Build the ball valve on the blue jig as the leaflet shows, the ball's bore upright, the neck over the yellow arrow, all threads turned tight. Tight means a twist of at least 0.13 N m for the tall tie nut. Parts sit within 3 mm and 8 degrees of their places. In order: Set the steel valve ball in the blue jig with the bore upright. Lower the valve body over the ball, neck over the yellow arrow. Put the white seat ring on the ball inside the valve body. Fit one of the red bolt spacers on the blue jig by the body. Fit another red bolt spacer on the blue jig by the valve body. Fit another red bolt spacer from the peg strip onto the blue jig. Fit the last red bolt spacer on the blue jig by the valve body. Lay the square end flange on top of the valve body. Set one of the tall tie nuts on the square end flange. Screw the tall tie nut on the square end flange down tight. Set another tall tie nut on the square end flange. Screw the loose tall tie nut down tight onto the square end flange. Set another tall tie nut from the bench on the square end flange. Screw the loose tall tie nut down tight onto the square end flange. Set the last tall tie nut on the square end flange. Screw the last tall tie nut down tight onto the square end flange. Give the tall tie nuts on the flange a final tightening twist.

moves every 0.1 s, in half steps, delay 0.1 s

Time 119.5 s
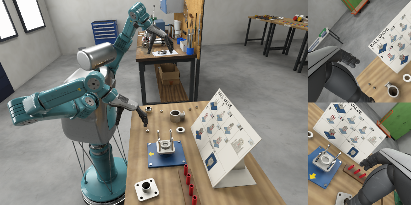C530 R470610405500600500600500495096t515488623i521606624m504606625e378583393 L505563498500600500400500505096t515512623i521394624m504394625e450560547

hold
R498494501e503506493 L498494501e497496499
R497480499e509506480 L496478500e492484495
R497462499e512498474 L494460499e486470485
R496450500e516484476 L494448499e474468462
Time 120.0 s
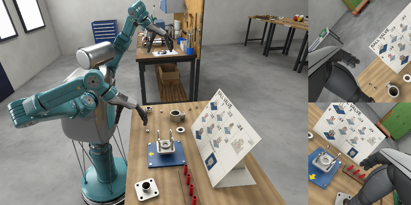C530 R470608405500600500600500495096t515488623i521606624m504606625e379584392 L505561498500600500400500505096t515512623i521394624m504394625e449559546

R498446501500500500500e516476480 L497446499e466472446
R502446499e516472485 L493442500501500497500e469466465
R503452498e516470488 L486438500e475454490
R503464501e511474488 L484446501501500497500e484450505
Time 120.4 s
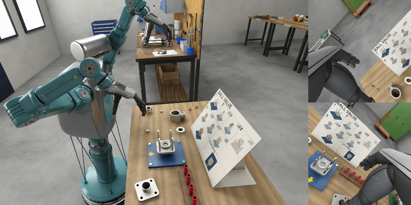C530 R470595405500600500600500495096t515488623i521606624m504606625e382579387 L503548498502600499400502506096t515512623i521394624m504394625e443551538

R504480502e511488488 L490468499e496462512
R504496500e512502492 Le502484511
hold
hold
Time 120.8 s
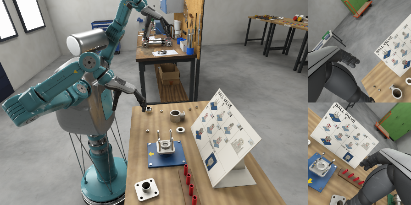C530 R470592405500600500600500495096t515488623i521606624m504606625e385576385 L501542498502600500400502506096t515512623i521394624m504394625e441544540

R498496501500500500500
hold
R500500500 B500499499
B503493494
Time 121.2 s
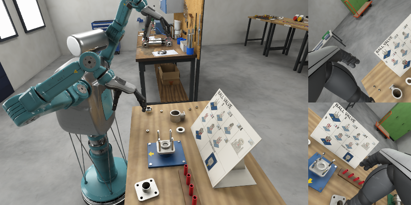C530 R470591405500600500600500495096t515488623i521606624m504606625e385576385 L501542498503600500400503506096t515512623i521394624m504394625e441544540

B509481484
L501500494 B514468472
B518457462
B521449456
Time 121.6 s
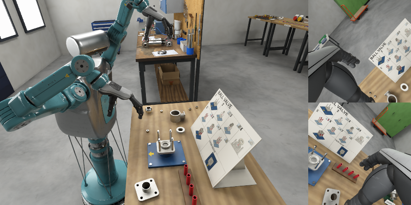C530 R467591390500600500599500488096t515488623i521606624m504606625e382576377 L503542481503600499401503512096t515512623i521394624m504394625e445544529

B522446454
B521448456
B519454460
B515462467
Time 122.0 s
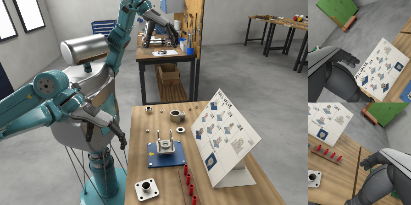C530 R456592355500600500597500475096t515488623i521606624m504606625e370576355 L505542440502600500403502525096t515512623i521394624m504394625e453544497

B511474476
B506487488
hold
hold
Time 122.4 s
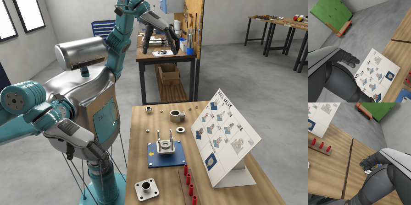C530 R450592340500600500595500469096t515488623i521606624m504606625e362576343 L503542422502600500405502531096t515512623i521394624m504394625e456544479

hold
hold
hold
hold
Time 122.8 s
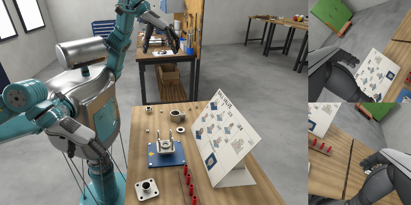C530 R450592341500600500595500469096t515488623i521606624m504606625e362576344 L503542423502600499405503531096t515512623i521394624m504394625e456544479

hold
hold
hold
E510498
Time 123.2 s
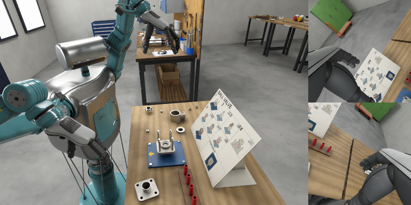C530 R450591341500600500595500469096t515488623i521606624m504606625e362576344 L503542423502600499405503531096t515512623i521394624m504394625e456544479

E536491
E568484
E593478
E601476
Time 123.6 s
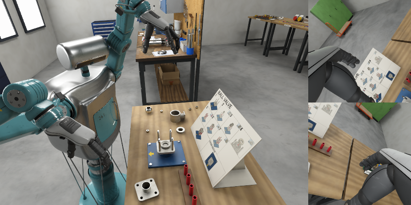C530 R450591341500600500595500469096t515488623i521606624m504606625e362576344 L503542423502600499405503531096t515512623i521394624m504394625e456544479

E588479
E558486
hold
hold
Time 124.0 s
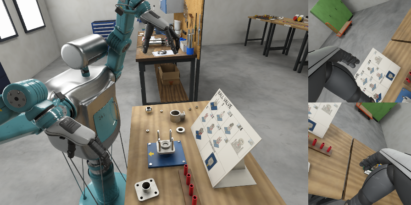C530 R450591341500600500595500469096t515488623i521606624m504606625e362576344 L503542423502600499405503531096t515512623i521394624m504394625e456544479

hold
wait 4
Ri499500500m500495500
Ri497500500m500471496
Ri495500500m501447477
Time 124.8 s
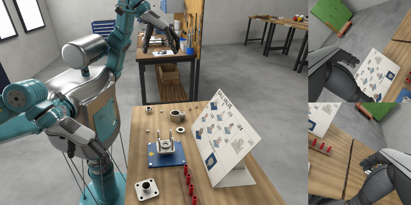C530 R450591341500600500595500469096t515488623i521606624m504605625e362576344 L503542423502600499405503531096t515512623i521394624m504394625e456544479

Ri495500500m502448460
Rm502469456
hold
Rm501498488
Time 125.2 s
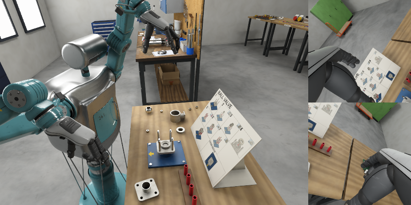C530 R450591341500600500595500469072t515488623i516605624m506546587e362576344 L503542423502600499405503531096t515512623i521394624m504394625e456544479

Rm500499496
hold
hold
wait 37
L501502498498500501500
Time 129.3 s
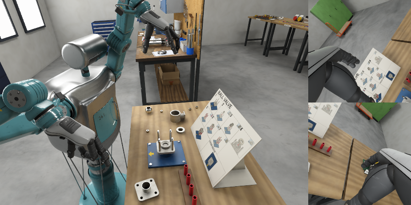C530 R450591341500600500595500469071t515488623i515605624m506543574e362576344 L503542423502600499405503531096t515512623i521394624m504394625e456544479

L502504491497502503500
L503508482491504507500e507504502
L503512472486506510500e517504510
L505516465481508514500e529504515
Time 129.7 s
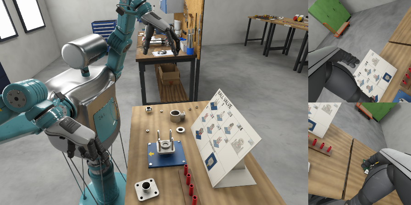C530 R450591341500600500595500469071t515488623i515605624m506543574e362576344 L504543420499600495406501533096t515512623i521394624m504394625e457544479

L503520460474508520500e533508516
L499522452470508525500e538510518
L495520445465508531500e543512521
L488518443461508538500e548514524
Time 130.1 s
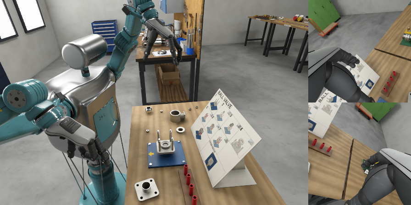C530 R450592341500600500595500469071t515488623i515605624m506543574e362576344 L503547412486597479408495538096t515512623i521394624m504394625e464546482

L483516445457508547500e554520529
L477510448453506557500e560524531
L473500454452502567500e564532536
L471488462454500579500e563538539
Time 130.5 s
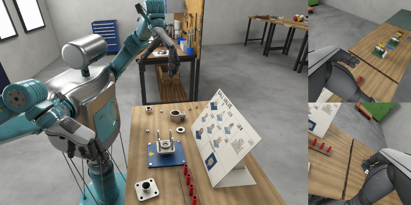C530 R450591341500600500595500469071t515488623i515605624m506543574e362576344 L497549398450572451416475548096t515512623i521394624m504394625e474550488

L475478476454498589500e564544544
L485468490456496602500e566554550
L500462506461494615500e565562555
L520458521468494625500e559566556
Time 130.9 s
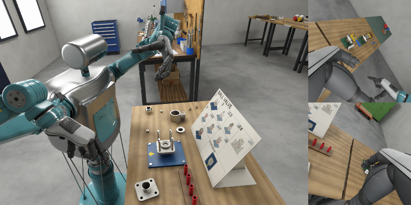C530 R450592341500600500595500469071t515488623i515605624m506543574e362576344 L492541393424507436444443560096t515512623i521394624m504394625e488559497

L541464536475494634500e556574561
L563478547481496640500e550580567
L584496556487498647500e542586569
L603518563493500654500e532582572
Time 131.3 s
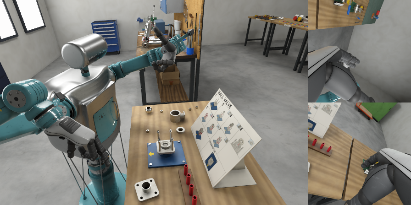C530 R450591341500600500595500469071t515488623i515605624m506543574e362576344 L503532401460432438510430570096t515512623i521394624m504394625e500574510

L612536568495502655500e523578575
L615546576494504651500e513572571
L612560581493506647500e505566571
L602572584492506643500e498554573
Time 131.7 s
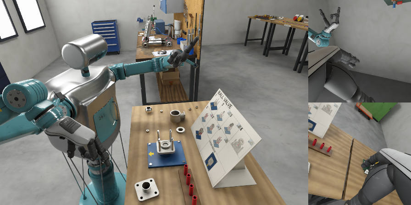C530 R450591341500600500595500469071t515488623i515605624m506543574e362576344 L527538414535428440564472572096t515512623i521394624m504394625e505591525

L585590582493506641500
L559606579495508638500
L535618580498508634500e481546572
L517628583502506626500e475544573
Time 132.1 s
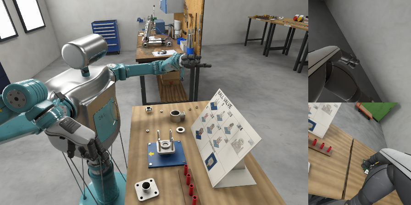C530 R450591341500600500595500469071t515488623i515605624m506543574e362576344 L548563434579500439552552568096t515512623i521394624m504394625e503601541

L500632591509502616500e469540575
L487632601516500603500e461536577
L470626610521500592500e454530579
L449616616526504580500e449524577
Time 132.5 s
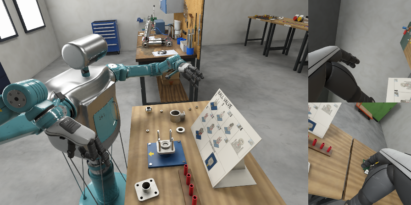C530 R450591341500600500595500469071t515488623i515605624m506543574e362576344 L546593454552562441500569572096t515512623i521394624m504394625e497610557

L429606617530512571500e444518574
L411598620534520561500e441510570
L401592623540528545500e438504567
L410590618542536524500e443498555
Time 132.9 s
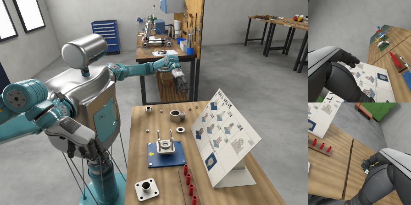C530 R450591341500600500595500469071t515488623i515605624m506543574e362576343 L531614477514587453478549585096t515512623i521394624m504394625e484615573

L431586609540542503500e450496543
L450578597535544490500e456496535
L459568584528546488500e466492526
L463558577524546489500e472490520
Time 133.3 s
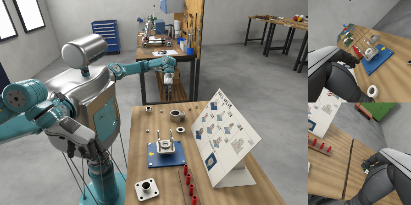C530 R450591341500600500595500469071t515488623i515605624m506543574e362576344 L513634503499598480505520598096t515512623i521394624m504394625e472614584

L463548570520544490500e476488517
L464538564516542491500e476486517
L466530555513540494500
L470524550510538497500
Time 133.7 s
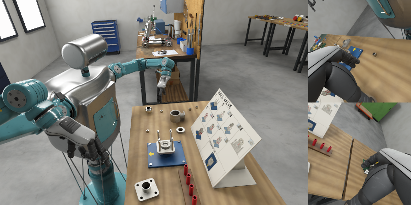C530 R450591341500600500595500469071t515488623i515605624m506543574e362576343 L505644518501600494537505593096t515512623i521394624m504394625e466610589

L472518543508534500500
L475514536506530500500
L477510529504524501500e493492504
L480508524502520501500e491498505
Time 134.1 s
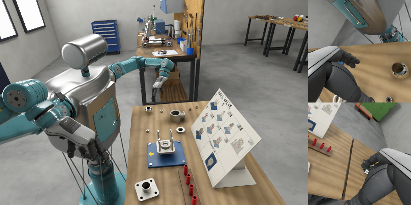C530 R450591341500600500595500469071t515488623i515605624m506543574e362576344 L500647526501600498556501583096t515512623i521394624m504394625e463607591

L485506521502516501500e493496504
L491504513502512501500e497494503
L496502507e500498500
L499500502500502500500
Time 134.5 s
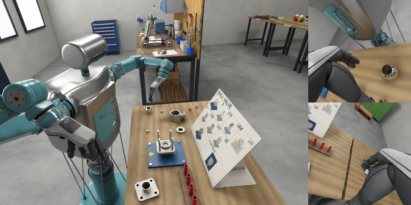C530 R450591341500600500595500469071t515488623i515605624m506543574e362576344 L496648531500600500566500575096t515512623i521394624m504394625e462605592

hold
hold
hold
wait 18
L482502501t500499500i500501500m500501500
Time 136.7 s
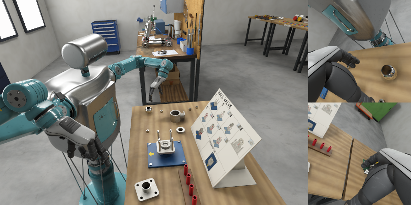C530 R450591341500600500595500469071t515488623i515605624m506543574e362576344 L496648531500600500566500575096t515512623i521394624m504394625e462605592

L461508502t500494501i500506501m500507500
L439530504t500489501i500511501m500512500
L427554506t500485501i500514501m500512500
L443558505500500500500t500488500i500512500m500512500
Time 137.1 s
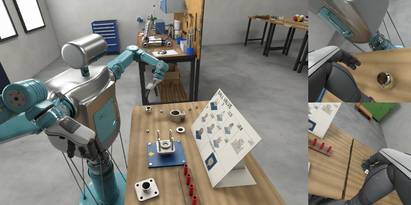C530 R450591341500600500595500469071t515488623i515605624m506543574e362576344 L487653532500600500566500575085t515504624i521404626m504403625e457589593

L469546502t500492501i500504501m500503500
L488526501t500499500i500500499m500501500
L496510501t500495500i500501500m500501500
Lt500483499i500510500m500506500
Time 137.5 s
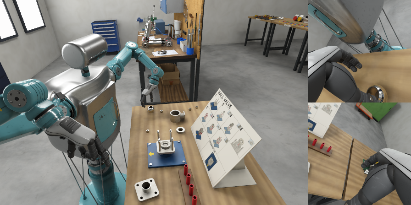C530 R450591341500600500595500469071t515488623i515605624m506543574e362576344 L480661532500600500567500575070t516494625i521411626m504409625e454583593

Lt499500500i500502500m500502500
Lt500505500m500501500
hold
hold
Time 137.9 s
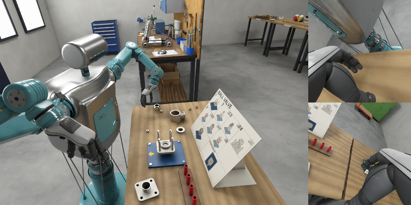C530 R450591341500600500595500469071t515488623i515605624m506543574e362576344 L480661532500600500567500575063t515491625i521414625m504412625e454583593

hold
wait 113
L515492508
L534486518
L560490529
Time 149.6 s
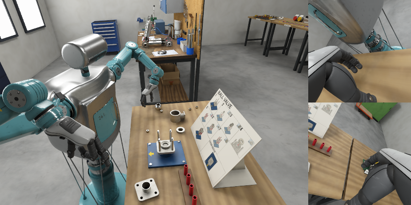C530 R450591341500600500595500469071t515488623i515605624m506543574e362576344 L481661532500600500567500575066t515493625i521413625m504412625e455583593

L577500539
L566510536
L544514525
L522510513
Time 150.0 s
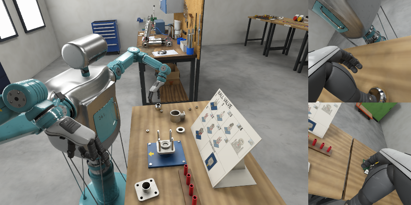C530 R450591341500600500595500469071t515488623i515605624m506543574e362576343 L495660540500600500567500575066t515493625i521413625m504412625e458594593

hold
L502500499
hold
hold
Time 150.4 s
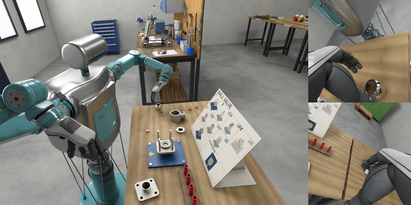C530 R450591341500600500595500469071t515488623i515605624m506543574e362576343 L498661541500600500566500575066t515493625i521413625m504412625e459598593

hold
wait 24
L502514499
L504532499t500498500i500503500m500503500
L504548499t500496500i500505500m500505500
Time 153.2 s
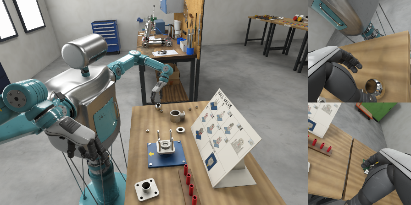C530 R450591341500600500595500469071t515488623i515605624m506543574e362576344 L498662541500600500567500575066t515493625i521413625m504412625e459599593

L502556499i500505500m500505500
L500550500t500496500i500505500m500505500
L500534500t500496500i500504500m500505500
L500518500i500503500
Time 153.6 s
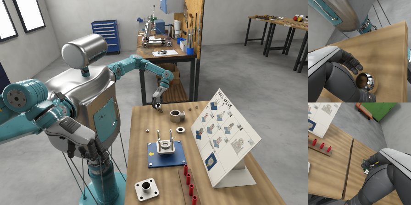C530 R450591341500600500595500469071t515488623i515605624m506543574e362576344 L498672541500600500566500575058t515490625i521418625m504417625e460606592

Lt500496500
Li500503500m500502500
Lt500499500i500502500m500502500
Lt500496500i500505500m500505500
Lt500495500i500501500m500505500
Lt500499500m500501500
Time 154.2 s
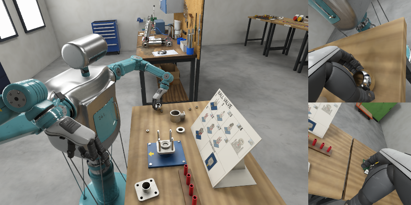C530 R450591341500600500595500469071t515488623i515605624m506543574e362576344 L498675541500600500567500575047t516485625i521424626m504424626e460608592

Lt500493499i500504499m500501499
Lt500487498i500508499m500503499
Lt501483497i500510498m500505498
Lt501485497
Lt501484497i499511498m500507498
